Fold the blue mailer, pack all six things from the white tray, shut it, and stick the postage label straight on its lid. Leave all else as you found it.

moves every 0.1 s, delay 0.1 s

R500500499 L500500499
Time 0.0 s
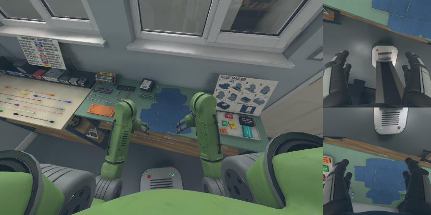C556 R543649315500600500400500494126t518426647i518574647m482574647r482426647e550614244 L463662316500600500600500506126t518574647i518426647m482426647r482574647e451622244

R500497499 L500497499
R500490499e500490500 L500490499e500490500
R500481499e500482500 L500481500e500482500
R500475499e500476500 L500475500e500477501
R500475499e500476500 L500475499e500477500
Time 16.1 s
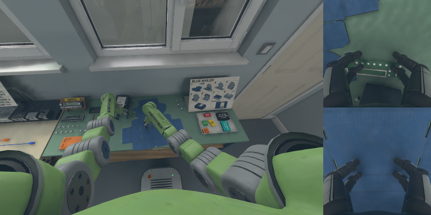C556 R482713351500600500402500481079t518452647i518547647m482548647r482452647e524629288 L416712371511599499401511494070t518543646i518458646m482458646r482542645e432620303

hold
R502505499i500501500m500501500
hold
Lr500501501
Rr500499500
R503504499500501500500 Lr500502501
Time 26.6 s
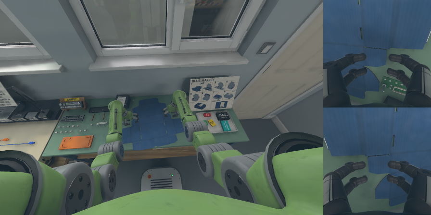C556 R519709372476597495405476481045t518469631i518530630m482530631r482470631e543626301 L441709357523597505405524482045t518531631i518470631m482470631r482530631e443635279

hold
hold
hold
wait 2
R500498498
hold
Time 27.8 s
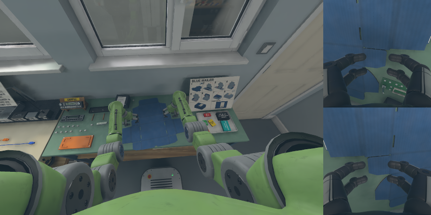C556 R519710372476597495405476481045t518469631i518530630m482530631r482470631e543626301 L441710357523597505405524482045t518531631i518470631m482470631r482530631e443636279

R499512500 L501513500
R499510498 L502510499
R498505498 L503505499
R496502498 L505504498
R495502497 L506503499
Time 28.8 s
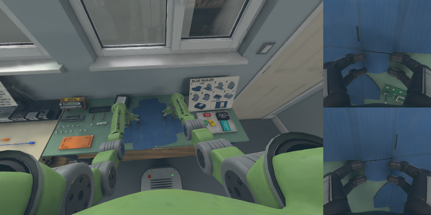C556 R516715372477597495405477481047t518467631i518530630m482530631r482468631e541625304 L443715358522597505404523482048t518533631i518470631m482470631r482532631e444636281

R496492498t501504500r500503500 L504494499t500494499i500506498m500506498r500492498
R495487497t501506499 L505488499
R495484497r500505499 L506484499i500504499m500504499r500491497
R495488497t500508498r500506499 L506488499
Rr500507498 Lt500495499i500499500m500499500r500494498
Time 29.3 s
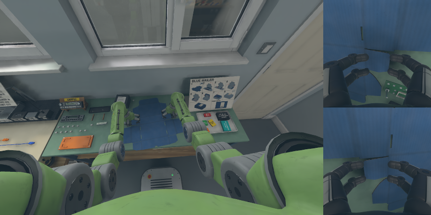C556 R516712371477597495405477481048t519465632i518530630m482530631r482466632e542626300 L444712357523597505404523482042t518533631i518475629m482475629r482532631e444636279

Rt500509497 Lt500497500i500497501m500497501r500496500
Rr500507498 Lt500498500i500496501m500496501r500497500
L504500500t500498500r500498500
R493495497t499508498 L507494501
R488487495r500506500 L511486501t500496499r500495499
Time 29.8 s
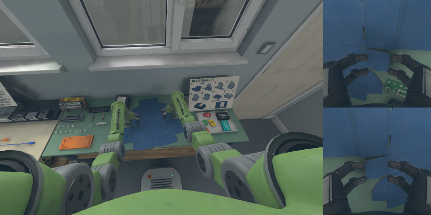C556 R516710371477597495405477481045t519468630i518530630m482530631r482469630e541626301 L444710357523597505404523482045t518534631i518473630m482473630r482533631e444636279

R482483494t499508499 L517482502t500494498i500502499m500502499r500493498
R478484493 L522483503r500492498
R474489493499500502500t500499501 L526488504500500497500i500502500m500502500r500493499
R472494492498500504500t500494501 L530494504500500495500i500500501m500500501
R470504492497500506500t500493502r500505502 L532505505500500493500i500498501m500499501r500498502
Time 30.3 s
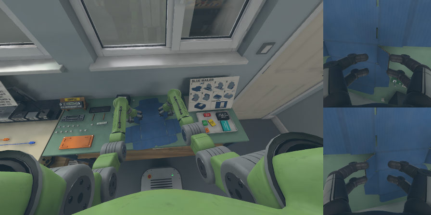C556 R508701371477597497405477481037t518477629i518530630m482530631r482470629e539626299 L451701360523597506405524482040t518530629i518475629m482474629r482529628e447634280

R469515492497499508500t500492502 L532516505500500492500m500498501r500501503
R473525492497499508500t500491504r500501504 L527525504501500492500t500504504i500498500m500498500r500505504
R481529494497500508500t500495502r500495504 L519525505502500492500t500504503i500496501m500496501r500507503
R488519498499500508500t500500501r500496502 L511519502502500492500t500502501
R495514496500500507500t500502500r500496501 L505515497502500494500r500504501
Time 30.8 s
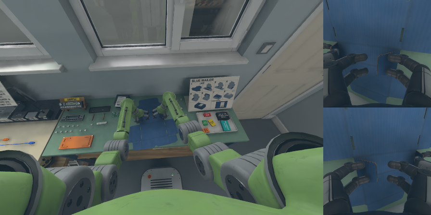C556 R494707367466594493408466482046t518467631i518530630m482530631r482475631e535625300 L465707362534594507408534482042t518529630i518472630m482472630r482528630e449635281

R499509496500500504500r500495501 L502509496502500496500r500503501
R500506496500500502500 L502505498r500503501
Rr500496500 L502503499
L501502500
hold
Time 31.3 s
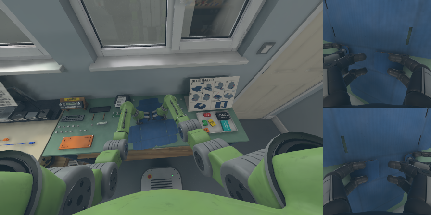C556 R493712367460591492410460482045t518469631i518530630m482530631r482470631e536625303 L467712362539592509410540483045t518531630i518470631m482470631r482532631e448635282

Rr500498500 Lr500501500
hold
R504490500500500498500 L497491498499500502500
R509474501501500495500 L492475497499500505500
R522460503502500491500 L480461494499500509500r500500501
R536455501503500487500r500501500 L467455488498500512500r500499500
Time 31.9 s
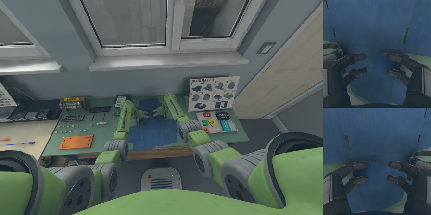C556 R494708366464593493409463482044t518469631i518530630m482530631r482468631e536626299 L465708361536593508409536482045t518530630i518470631m482470631r482532631e448635280

R542470484502500489500e512510475 L468471469497500510500
R539495459e517522457 L480495448e501513457
R535515442e519526443 L491515433499501502500r500499500e504519441
R533519437e518523439 L494519429e507516436
R532519437 L495520430
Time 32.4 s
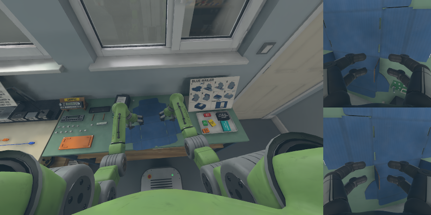C556 R513699354476597496405476482044t518469631i518530630m482530631r482469631e543634281 L453700343524597506405524482045t518530631i518470631m482470631r482531631e449639262

R531520438 L495520432
R527518446 L496517441
R521514457 L497514452499500500500
R513508474 L499509470
R506504488 L500504487
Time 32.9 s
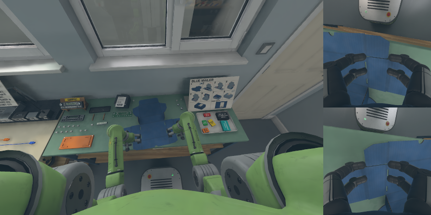C556 R527708327476597496405475482044t518469631i518530630m482530631r482469631e549640253 L450709312524597506405524482045t518530631i518470631m482470631r482531631e453641234

hold
hold
hold
hold
hold
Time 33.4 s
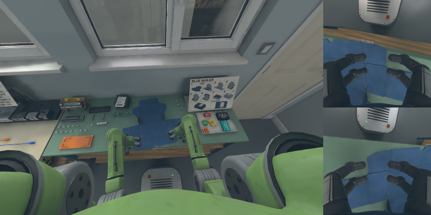C556 R528709323476597495405476482044t518469631i518530630m482530631r482469631e549640250 L450710309524597505405524482045t518530631i518470631m482470631r482531631e454641231

L499500498
hold
L500500499
hold
hold
R501506499 L501505499
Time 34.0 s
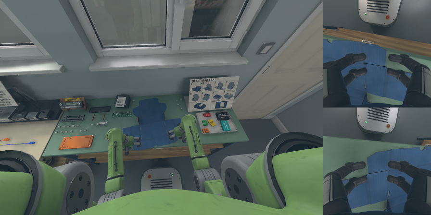C556 R528709323476597495405476482044t518469631i518530630m482530631r482469631e549640250 L450710308523597505405524482045t518530631i518470631m482470631r482531631e454641231

R502511499 L502511499
R501514499 L502514499
R499513500 L502513500
R498510500 L502510500
R498506499 L502506500
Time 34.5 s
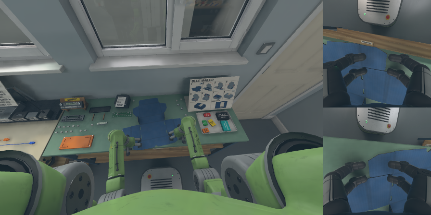C556 R528715323476597495405476482044t518469631i518530630m482530631r482469631e549641251 L451715308524597505405524482045t518530631i518470631m482470631r482531631e454642232

R497503498 L504504499
R495502498 L506504499
R493502498 L507503500t500500501
R494501498500500500500 L507503500
R495499498 L506501500
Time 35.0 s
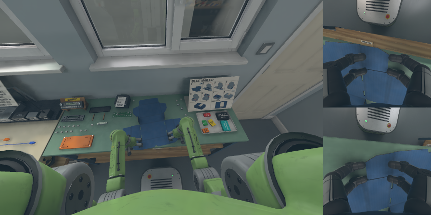C556 R527716324477597495405476482045t518469630i518530630m482530631r482469630e549641252 L452716309522597505404523482045t518531630i518470631m482470631r482530630e453642232

R496498499t500502500r500502500 L505500500t500498502
R497496499t500504500 L504498500
R497493499t500505499r500504499 L504494500t500496501r500497500
R496488498t500506499r500505499 L505489500t500495500
R495485498t500507498 L506485500t500493499r500495499
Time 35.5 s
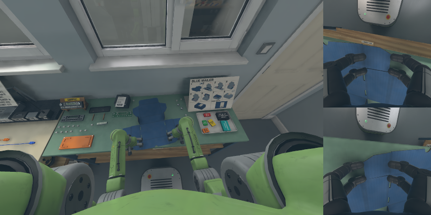C556 R526714323477597495405477481048t518466632i518530630m482530631r482467631e549641250 L453715309522597505404523482049t518535632i518470631m482470631r482534632e453642231

R495489498t500508498r500506499 L505489500t500492498r500494498
Rr500507498 Lt500491497r500493498
R497500499t501509497 Lt500491497r500493498
Rr500507498 Lt500491497r500493498
R497501498t500509498 L504500500t500491497r500493498
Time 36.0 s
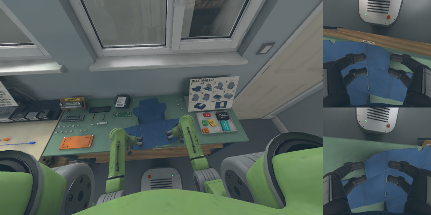C556 R525710323477597495404477481047t518467631i518530630m482530631r482468631e549640250 L454711309522597505404523482048t518534632i518470631m482470631r482533631e453641231

R494495497 L508494501t500490497r500492498
R489487496t500509498 L512486502t500490497
R483484495 L518483503t500490497
R478485494t500508499r500505500 L523484504t500490497r500493499
R474490493499500503500 L528490505500499497500
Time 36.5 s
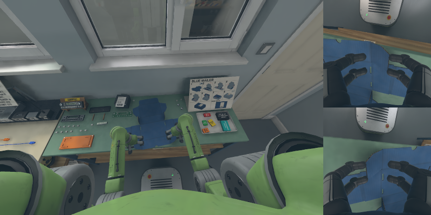C556 R523705323478597496404477481042t519471629i518530630m482530631r482472628e550639250 L457705310522597505404523482045t518530629i518470631m482470631r482529629e453640231

R472496493498500505500t500503501r500500503 L531496505500499495500t500495500r500498502
R471505493498500507500t500499502r500497504 L532505505501500493500t500499503r500503505
R470514493498500508500t499497503r500494505 L531515505501500492500t500502504r500507506
R475523494497500508500t499494505r500490506 L525523504501500491500t500506506r500511507
R481522498498500508500t500495502r500493502 L518521505502500491500t500505503r500506502
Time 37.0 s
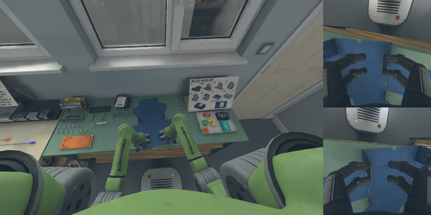C556 R508703320471596494406470481038t519476629i518530630m482530631r482475630e549639250 L471704313528596506406529482038t518523629i518470631m482470631r482524630e450640232

R490519497499500507500t500495501r500496500 L510519502502500492500t500506502r500503500
R496515497500500506500r500499499 L504515500502500494500r500502499
R499510497500500504500r500499499 L502510499t500503499
R499506499 L502507498
R499503499 L501503499500500499500
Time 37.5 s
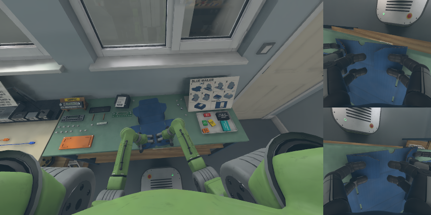C556 R503712318461592492410460482044t518470631i518530630m482530631r482470631e549640251 L477712314539592508410540483044t518529631i518470631m482470631r482530631e451642233

Rr500501500
Rt501500500r500501500
hold
hold
R505486500500500497500t500505500i500496500m500496500r500504500 L497490498500500502500t500495501i500505500m500505500r500496500
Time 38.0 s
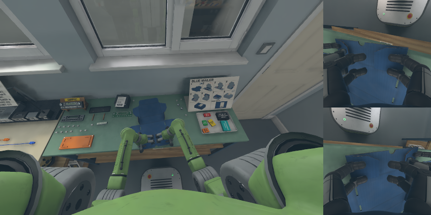C556 R502713318461592492410460482044t519470631i518530630m482530631r482470631e549641251 L477713314539592508410540482044t518530630i518470631m482470631r482531630e451642233

R509471503501500493500t500506500i500495500m500495500r500505500 L492476497499500505500t500494501r500495500
R509462514503500487500i500495500m500495500r500505500 L481463495499500509500i500505500m500505500r500495500
R504467525504500482500t500502499i500495498m500495498r500505498 L473461492498500512500t500499499i500505498m500505498r500495499
R487487536504500480500t500509496i500484493m500484493r500516493 L474471485496500517500t500492496i500516493m500516493r500485494
R471511540504500481500t500515492i500476487m500476487r500524487 L481485480495500520500t500485492i500524487m500524487r500477487
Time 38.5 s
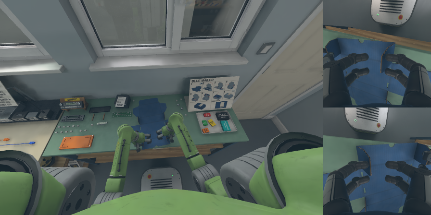C556 R506700324476597495405476481033t519476630i518525630m482524630r482475630e548638255 L469700312528596507406529482033t518524631i518475630m482476630r482525630e450639231

R467523535503500485500t500498501i500503502m500504502r500497502e479496531 L489496480495500520500t500502501i500499502m500498502r500501501e491499493
R474523525503500489500 L496501484496500516500t500507504i500488506m500488506r500511506
R486515513i500515508 L500502489498500509500
hold
R501500498501500500500m500502501 Li500497501m500497501
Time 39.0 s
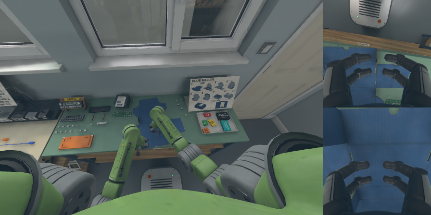C556 R495708338500600499402500480028t519477630i518521630m482522630r482479630e535635273 L464697303500600501402500481028t518523630i518479630m482479630r482522630e448637227

hold
L501499499
hold
R500501501
L500500500
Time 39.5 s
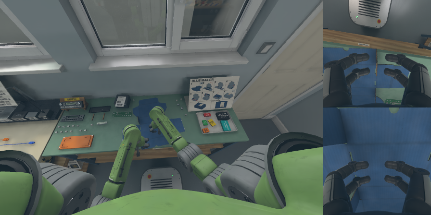C556 R495708339500600500402500480032t519476630i518524631m482524630r482477630e534635274 L464697303500600501402500481032t518524631i518476631m482476631r482524631e447637227

hold
R500500499 L501499499
hold
hold
R501508499 L500504500
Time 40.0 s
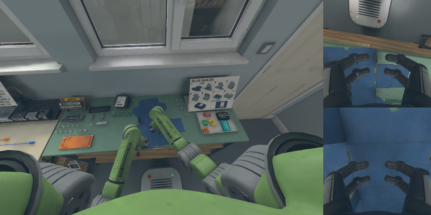C556 R494709339500600500402500480032t519476630i518524631m482524630r482477630e534635274 L464697303500600501402500481032t518524631i518476631m482476631r482524631e447637227

R501516499 L500508500
R501519499 L501510499
R501516500 L501510498
R501512499 L501510498500500501500
R501509499 L501510499
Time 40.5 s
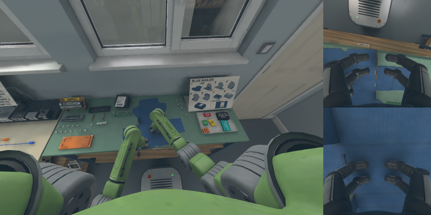C556 R495715339500600500402500480032t519476630i518524631m482524630r482477630e534636275 L464700303500600501402500481032t518524631i518476631m482476631r482524631e447638227

R501509498 L501510499
R502512498i500501501 L501509500
R502512498t500501501r500499501
Rt499501502i500502502m500501502r500499502 L500502501
Ri500502503
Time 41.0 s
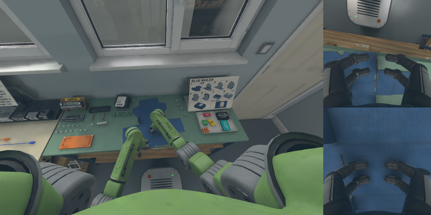C556 R494717341500600501402500480031t519476629i518523629m482524629r482476629e533636277 L464705304499600501402499481032t518524631i518476631m482476631r482524631e447639229

Rt499500503m500501503r500499503
hold
Ri500502503r500499503
Rt500499503i500503504m500501503r500499503 L500501503
hold
Rt500499503m500501503
Rt500499503r500498503
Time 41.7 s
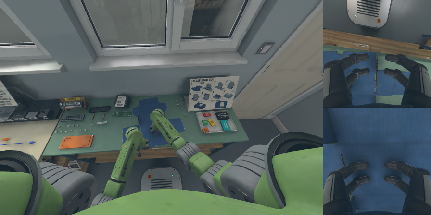C556 R494716341500600501402500480030t518477630i518523630m482523630r482476630e533636277 L464705304499600501402500481032t518524631i518476631m482476631r482524631e447639229

Ri500504504m500502503
Rt501498503r500498503
Rm500502503 Lm500507503r500493503
Rt501498503i500505504r500498503 Lm500509501r500491501
Lm500510498r500490498
Rm500503503 Lm500512496r500488496
Rt500497503 Lm500511496r500489496
Ri500506504r500497503 Lm500510497r500490497
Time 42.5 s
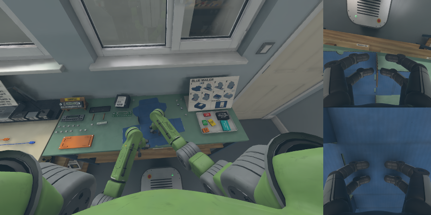C556 R494716341500600501402500480030t519477630i518523630m482523630r482477630e533636277 L464705304499600501402500481032t518524631i518476631m482487630r482513630e447639229

Lm500510496r500490496
Rt499496503m500504503 Lm500510496r500490496
Rt499496504i500506505 Lm500510495
Ri500507505 Lr500490495
Rr500496503 L500501502
hold
Rm500505503
Rt500495504i500508505 L500500504
L499497508
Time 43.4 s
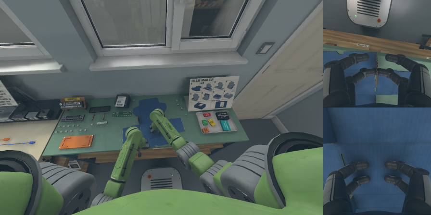C556 R494716341500600501402500480030t518477631i518523630m482523631r482477631e533636277 L464705304499600501402500481032t518524631i518476631m482493630r482507630e447639229

L498495513
L498494516
Ri500509505r500495503 L497495520
L496496524
Rm500506503 L496497527
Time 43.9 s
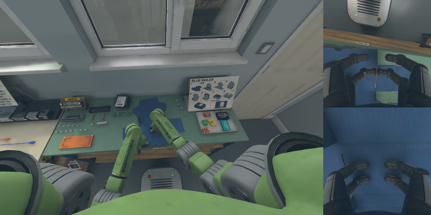C556 R494716341500600501402500480030t518477631i518523630m482523631r482476631e533636277 L463703309499600501402500481032t518524631i518476631m482493630r482507630e448639234

Rt500494503 L497501527
Ri500509504 L497505526
L496508525
Ri500510504 L496511523
L497513520
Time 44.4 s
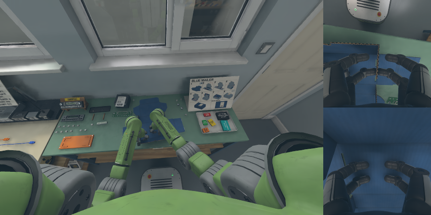C556 R494716341500600501402500481031t518476631i518523630m482524631r482476631e533636277 L461703321499600501402499481032t518524631i518476631m482492630r482507630e451640245

L498513515
L498512511
Rt501494503r500495502 L499509508
hold
hold
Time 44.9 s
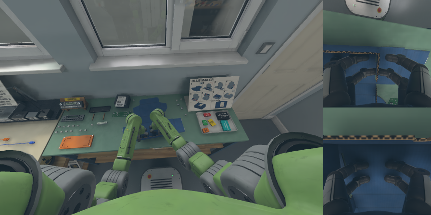C556 R494716341500600501402500480031t518476631i518524630m482524631r482476631e533636277 L460708327499600501402500481032t518524631i518476631m482492630r482507630e452641251

Ri500510505m500506503
Rm500507503
L501500500m500505497r500495498
Rt500495504 L502496496m500501500r500499500
Rr500496503 L502492492t500501500i500499500m500499500r500501500
L502492490t500502500i500498500m500498500r500502500
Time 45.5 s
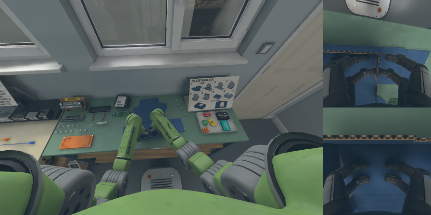C556 R494716341500600501402500480032t519476630i518524630m482524630r482476630e533636277 L460707327499600501402500481032t518524631i518476631m482492630r482507630e451641250

Rt499495504i500510505 L503493490t500503500i500497500m500498500r500502500
L503494490t500503500i500496500m500497500r500503500
L502495492t500503500i500495500m500490500r500510500
L501497494t500499500i500497500m500486500r500514500
L499499504t500497500i500500499
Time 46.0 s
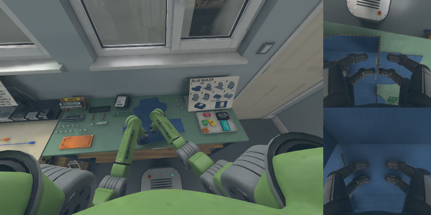C556 R494716341500600501402500480032t518476631i518524630m482524630r482476630e533636277 L461704321499600501402500481038t518527631i518473631m482489630r482511630e451640245

L496501517i500503500
L493502532i500504500
L491503543i500504500
L490504548i500503500
L489503549
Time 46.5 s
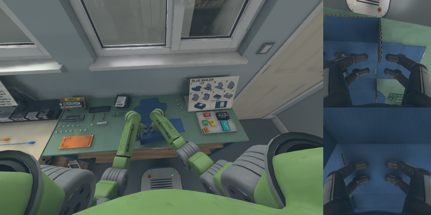C556 R494716341500600501402500480032t518476631i518524630m482525631r482476631e533636277 L459704332500600501402500481034t518524631i518474630m482476630r482524630e452640255

Rm500505503 L490503545
Ri500510506 L492502539
Rt500495504 L494502526
L497500513
hold
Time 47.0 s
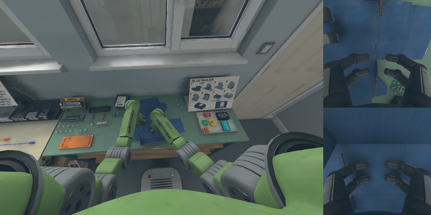C556 R494716341500600501402500480032t518476631i518524630m482524631r482476631e533636276 L455705352500600500402500481033t518524631i518476630m482476630r482524630e452636276

hold
Rt500495503
hold
Rt501496503
L500502500
hold
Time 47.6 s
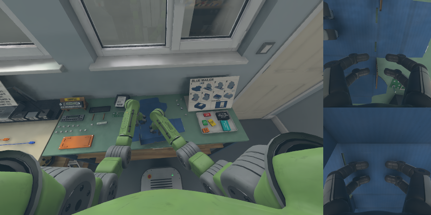C556 R494716341500600501402500480032t519476631i518524630m482525631r482476631e533636277 L454705353499600501402500481033t518524631i518476630m482476630r482524630e452636276

Ri500509506m500504503
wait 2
L500500504500501500500
Rt500497502 L500500506500502500500
L500500505
Rt499497502
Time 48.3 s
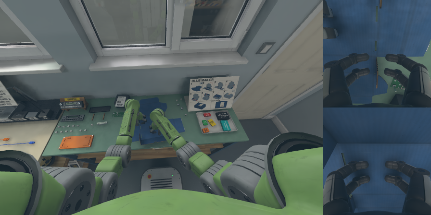C556 R494716341500600501402500480032t519475631i518524631m482524631r482476631e533636277 L454705354499600501402500482033t518524631i518476630m482476630r482524630e452636277

hold
hold
Rt500498502 Lm500507503r500493503
Lm500508501r500492501
Lm500510499r500490499
Rt500499501 Lm500511497r500489497
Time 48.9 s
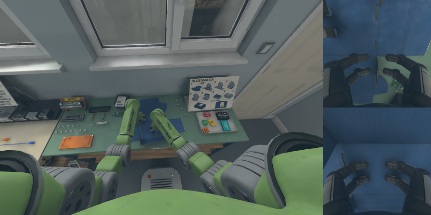C556 R494716341499600501402500480033t518475631i518524631m482524631r482476631e533636277 L454705354499600501402500482033t518524631i518476630m482480632r482519632e452636277

Lm500511497r500489497
Lm500510497r500490497
Lm500510496r500490496
Lm500511496r500490496
Rm500504502 Lm500511495r500490495
Rt500500501i500510505
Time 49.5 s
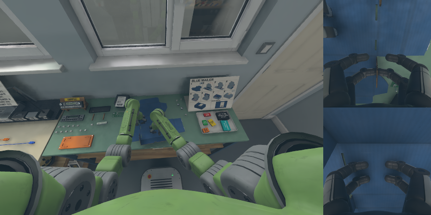C556 R494716341499600501402499480033t518475630i518524631m482524631r482476631e533636277 L454705354499600501402500482033t518524631i518476630m482493630r482507630e452636277

Lr500489494
hold
Rm500503503
L501500498
Rt500500501i500509506 L501500494
L502500489
L503500485
L505502482
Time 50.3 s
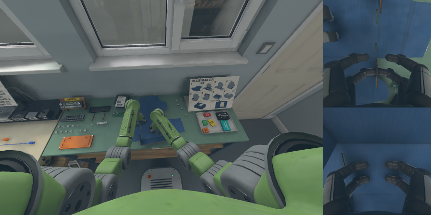C556 R494716341499600501402500480033t518476630i518525630m482525631r482476630e533636276 L455705352499600501402500482033t518524631i518476630m482493630r482507630e452636275

Rm500502503 L505505479
L504509478
L504512478
Rt500501501 L504515481
Rt500501500m500502502 L503516484
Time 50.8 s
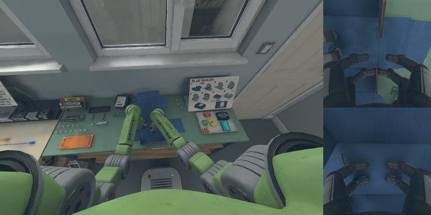C556 R494716341499600501402499480033t518476630i518524630m482525631r482476630e533636276 L457707342499600502402500482033t518524631i518476630m482493630r482507630e452639266

Ri500509506 L502514488
L501513490
L501511493
Ri500509506 L501508495
hold
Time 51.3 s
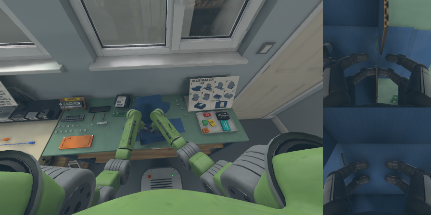C556 R494716341499600501402499480032t518476630i518524630m482524631r482476630e534636276 L458712338499600502402500482033t518524631i518476630m482493630r482507630e452640262

hold
Rm500502502
Rt501501500
R502512496t501497501i500512506m500505503r500492503
R502507497499501499500t501493501i500517505m500509502r500488503
R501501497499502499500t500491501i500518505m500511502r500486503
R500492498t500492501i500519504m500511501r500487502 L500503498
